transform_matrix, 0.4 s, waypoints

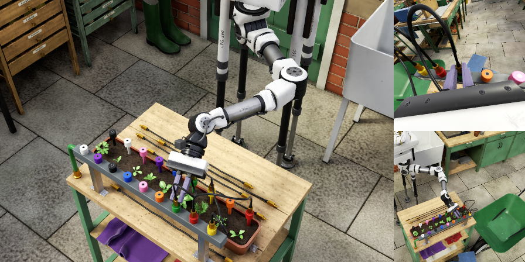R 1013 84 1064, 88 7 -46, 9 -100 1, 13. Base. Camera 1743 504 2199, -63 -30 -72, -43 90 -1
matrix: 0.460 0.089 0.883 1.013 0.049 -0.996 0.075 0.084 0.886 0.009 -0.463 1.064; gripper: 0.013
base: 0.000 0.000 0.000

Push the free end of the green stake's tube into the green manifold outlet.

matrix: 0.506 0.090 0.858 1.016 0.052 -0.996 0.074 0.084 0.861 0.007 -0.509 1.040; gripper: 0.000
